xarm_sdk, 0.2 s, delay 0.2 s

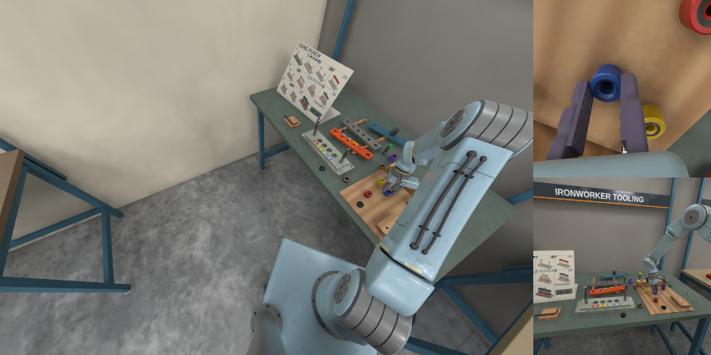R 541 -137 27, -26 1 -97, 2 100 0, 26. Camera 5 210 699, 51 20 -84, 36 -93 0
arm.set_servo_cartesian([541.3, -137.2, 27.2, 179.8, -15.1, 178.8])
arm.set_gripper_position(305)

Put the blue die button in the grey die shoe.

arm.set_servo_cartesian([546.5, -125.5, 52.7, 179.9, -15.1, 178.8])
arm.set_gripper_position(12)
